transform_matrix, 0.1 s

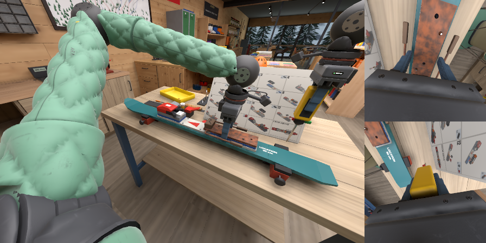R 666 -105 1049, 0 0 -100, 100 0 0, 42. L 538 103 940, 0 0 -100, -100 0 0, 65. Base. Camera 136 48 1223, 70 45 -55, 54 -84 0
right matrix: 0.002 1.000 -0.002 0.666 1.000 -0.002 0.000 -0.105 0.000 -0.002 -1.000 1.049; gripper: 0.042
left matrix: 0.002 -1.000 -0.002 0.538 -1.000 -0.002 -0.004 0.103 0.004 0.002 -1.000 0.940; gripper: 0.065
base: 0.000 0.000 0.000

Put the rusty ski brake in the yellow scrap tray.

right matrix: 0.002 1.000 -0.002 0.666 1.000 -0.002 -0.001 -0.105 -0.001 -0.002 -1.000 1.050; gripper: 0.032
left matrix: 0.002 -1.000 -0.002 0.539 -1.000 -0.002 -0.004 0.103 0.004 0.002 -1.000 0.940; gripper: 0.025
